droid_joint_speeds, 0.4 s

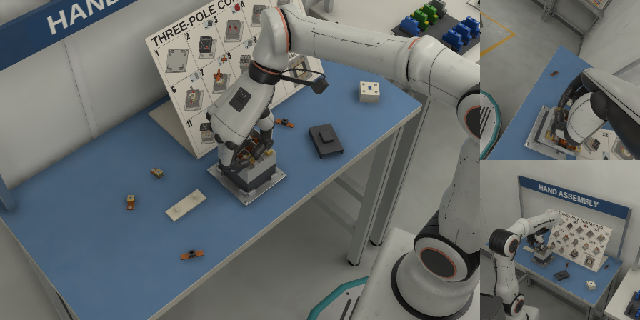R joints 15 -2 109 7 88 -115, 488 5 107, -10 -6 -99, 40 91 -10, 0, tips 24 50 154, 26 80 156, 10 64 89, -14 60 79, -31 59 72. Torso joints 337. Base. Camera 148 713 1115, 28 -55 -79, -89 -45 0

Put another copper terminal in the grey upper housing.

[0.00, 0.01, 0.01, 0.01, -0.01, -0.03, 1.00, 0.000, 0.000, 0.000, 0.000, 0.000, 0.000, 0.000, 0.000, 0.000, 0.000, 0.000, 0.000, 0.000, 0.000, 0.000, 0.000, 0.000, 0.000, 0.000]
